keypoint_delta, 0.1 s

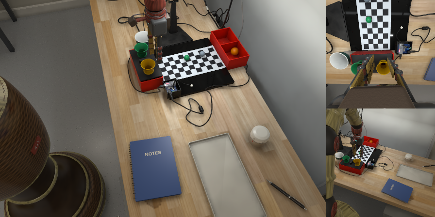R -32 696 715, -1 100 0, 32 0 -95, 44. Base. Camera 836, -1 83 55, 100 1 0

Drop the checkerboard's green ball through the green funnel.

R544508530502501503501501502 B500500500
